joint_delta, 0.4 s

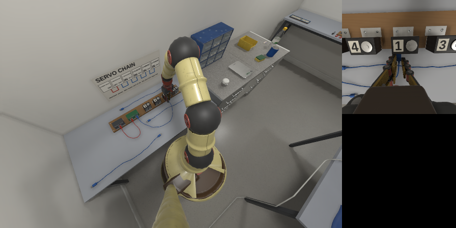R joints 17 22 37 89 0 33 -22, 560 -162 868, -1 0 -100, 8 -100 0, 14. Torso joints 255. Base. Camera 30 154 1728, 40 -26 -88, -55 -84 0

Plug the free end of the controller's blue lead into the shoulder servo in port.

R495511493484501507504486 B500500500
